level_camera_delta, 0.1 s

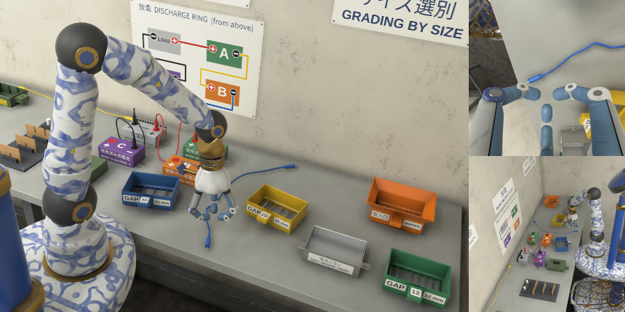R -4 773 917, 7 99 -8, 86 -2 51, 22, tips 0 -19 132, 16 9 133, -17 9 133. Base. Camera 1690, 3 54 84, 100 -6 0

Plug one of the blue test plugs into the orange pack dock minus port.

R500500486501533496500t500500500i500500500m500500500 B500500500
